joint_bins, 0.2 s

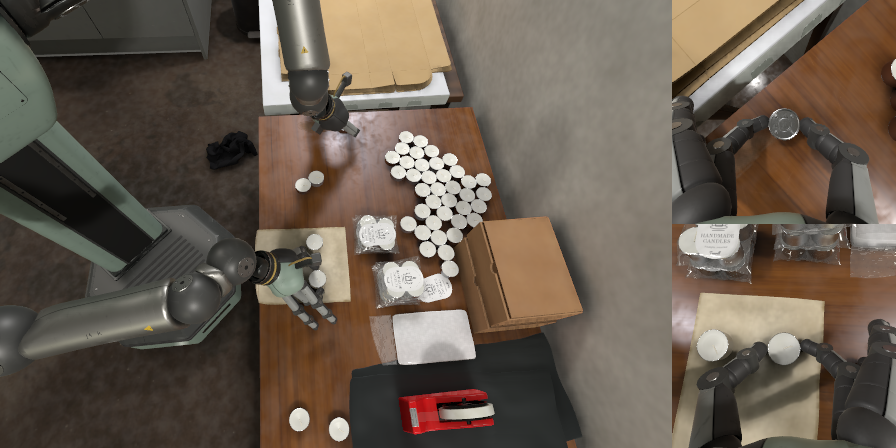R joints 43 -6 -54 71 -46 -54 146, 577 226 771, 37 44 -82, 78 -63 2, 38, tips 0 -29 145, 23 94 136, 0 27 147, -23 94 136. L joints -55 131 -1 114 -48 -22 -41, 365 586 768, 2 52 -85, 100 -2 1, 34, tips 0 27 145, 23 -98 133, 0 -25 146, -23 -98 133. Torso joints 676. Camera 713 79 1519, -22 33 -92, 78 63 4

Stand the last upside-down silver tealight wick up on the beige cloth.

128 128 128 128 128 128 128 102 128 125 128 128 133 125 128 131 128 128 133 125 128 128 128 128 128 128 128 37 128 128 128 128 129 129 128 128 128 128 126 127 128
